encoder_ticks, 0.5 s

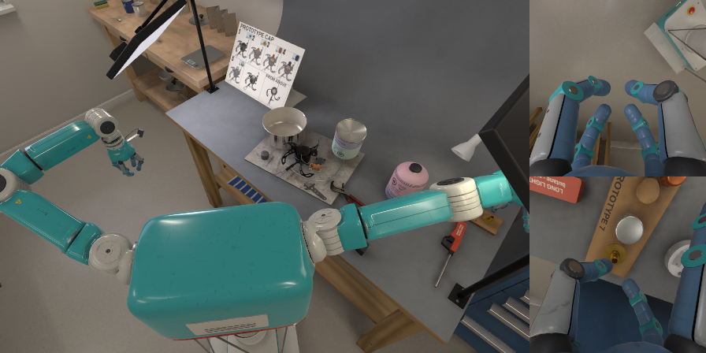R joints 68 111 -114 28 143 -87 -2, 125 -865 943, 1 0 -100, 31 -95 0, 19, tips 0 -17 123, 92 0 112, 0 16 123, -93 0 111. L joints 110 85 -89 111 -67 89 -42, 417 330 995, 0 0 -100, 0 -100 0, 25, tips 0 19 123, 19 0 123, 0 -19 123, -19 0 123. Torso joints 341. Base. Camera -258 -107 1737, 61 -3 -79, -11 -99 -5
2818,3309,755,2361,3670,1056,2020,19,0,-17,123,92,0,112,0,16,123,-93,0,111,3296,3010,1031,3315,1288,3064,1566,25,0,19,123,19,0,123,0,-19,123,-19,0,123,341,0,0,2048

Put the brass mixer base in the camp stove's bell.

2737,3257,691,2270,3812,1037,1973,19,0,-17,122,96,0,108,0,16,123,-96,0,108,3294,3010,1031,3314,1286,3063,1564,26,0,19,123,20,0,123,0,-20,123,-20,0,123,341,0,0,2048
